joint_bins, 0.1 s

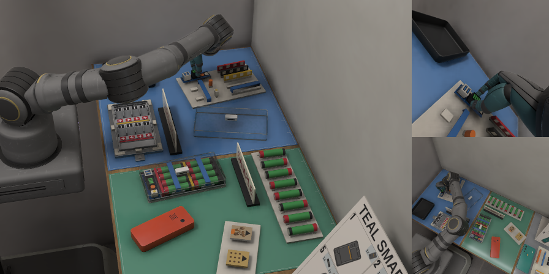R joints -151 -72 -102 75 -34 65 -67, 509 205 37, 0 2 -100, -19 98 2, 4, tips 12 27 105, 13 51 106, 5 37 55. Torso joints 469. Base. Camera 228 -1201 1043, 16 74 -66, 98 -21 1

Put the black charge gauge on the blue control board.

128 127 128 128 128 127 128 0 128 128 128 128 128 128 128 128 128 128 128 128 128
